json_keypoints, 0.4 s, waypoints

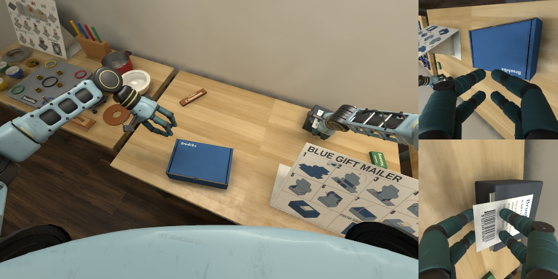R 551 -500 80, 42 -27 -87, 73 -46 50, 31, tips 19 -23 131, 19 23 131, -19 24 131, -19 -24 131. L 447 131 233, -19 -62 -76, 22 73 -65, 6, tips 18 11 131, 19 -11 131, -19 -11 131, -19 11 131. Base. Head 0 60. Camera 120 -1 737, 49 0 -87, -1 -100 0
{"right": {"points": [500.2, -467.7, 183.4, 532.2, -488.6, 66.8, 569.2, -512.1, 92.2], "thumb": [18.6, -23.5, 131.1], "index": [18.6, 23.4, 131.2], "middle": [-18.6, 23.6, 131.0], "ring": [-18.6, -23.6, 131.0]}, "left": {"points": [469.4, 205.5, 324.5, 449.9, 140.6, 224.6, 444.2, 121.4, 241.7], "thumb": [18.1, 11.4, 131.1], "index": [18.6, -11.2, 131.0], "middle": [-18.6, -11.2, 131.4], "ring": [-18.6, 11.3, 130.6]}, "base": [0.0, 0.0, 0.000], "head": [-0.008, 1.055]}

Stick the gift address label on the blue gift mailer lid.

{"right": {"points": [500.6, -468.6, 194.1, 538.0, -493.0, 81.3, 564.1, -509.5, 99.2], "thumb": [18.6, -15.5, 131.1], "index": [18.6, 15.4, 131.1], "middle": [-18.6, 16.9, 130.9], "ring": [-18.6, -15.6, 131.0]}, "left": {"points": [469.4, 205.5, 324.5, 449.9, 140.7, 224.6, 444.1, 121.2, 241.9], "thumb": [18.2, 12.0, 131.0], "index": [18.6, -11.6, 131.2], "middle": [-18.6, -11.1, 131.4], "ring": [-18.6, 11.2, 130.7]}, "base": [0.1, 0.1, 0.000]}
